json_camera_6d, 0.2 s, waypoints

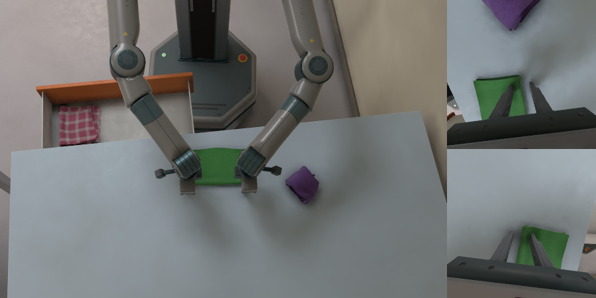R -120 121 1669, -4 30 95, -4 -95 30, 44. L 75 117 1677, -4 31 95, 3 95 -31, 44. Base. Camera 2430, 3 -34 -94
{"right": {"position": [-0.120, 0.121, 1.669], "rotation": [-0.999, 0.022, -0.048, -0.035, -0.953, 0.302], "gripper": 0.044}, "left": {"position": [0.075, 0.117, 1.677], "rotation": [0.999, -0.019, 0.043, 0.031, 0.951, -0.307], "gripper": 0.044}, "base": [0.000, 0.000, 0.000]}

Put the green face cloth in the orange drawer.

{"right": {"position": [-0.120, 0.122, 1.671], "rotation": [-0.999, 0.022, -0.048, -0.036, -0.952, 0.303], "gripper": 0.045}, "left": {"position": [0.075, 0.117, 1.680], "rotation": [0.999, -0.020, 0.041, 0.032, 0.950, -0.310], "gripper": 0.044}, "base": [0.000, 0.000, 0.000]}
